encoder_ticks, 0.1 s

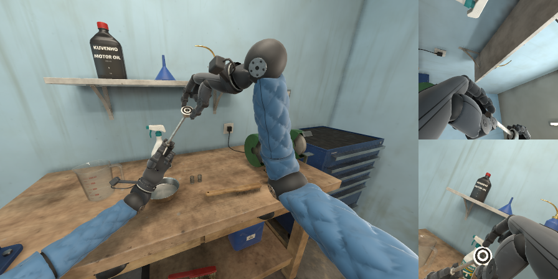R joints 89 16 -18 108 40 -101 36, 580 -120 1277, 46 38 -80, 82 15 55, 20, tips 17 20 124, 25 68 125, 6 44 68, -13 42 60. L joints 75 8 -74 55 44 55 162, 642 -44 1150, -33 -39 86, -84 54 -8, 7, tips 17 -35 123, 24 -57 124, 6 -60 124, -14 -43 57. Torso joints 279. Head -20 19. Camera 177 -32 1323, 89 -32 -33, -34 -94 0
3057,2225,1840,3272,2508,902,2455,20,17,20,124,25,68,125,6,44,68,-13,42,60,2906,2137,1210,2676,2544,2671,3894,7,17,-35,123,24,-57,124,6,-60,124,-14,-43,57,279,1820,2263

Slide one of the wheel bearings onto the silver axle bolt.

3037,2222,1875,3258,2539,922,2451,5,18,25,123,24,62,124,6,44,68,-13,42,60,2905,2131,1212,2668,2544,2680,3894,0,19,-57,115,23,-47,120,6,-47,118,-13,-42,56,279,1821,2262
